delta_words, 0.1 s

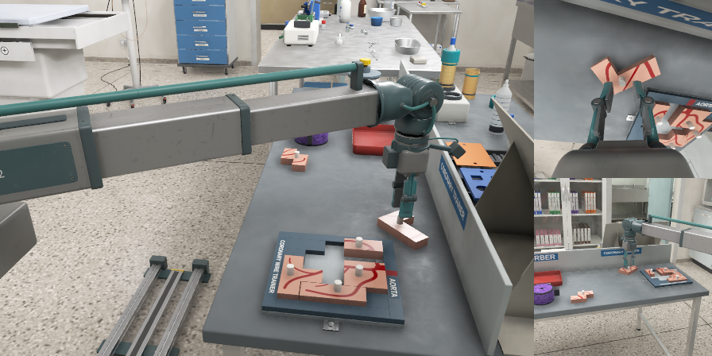R 272 475 835, 0 100 0, 9 0 -100, 32. Base. Camera 537, 0 44 90, 100 1 0

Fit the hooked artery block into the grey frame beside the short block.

R down 2 tipaway 0 B500500500
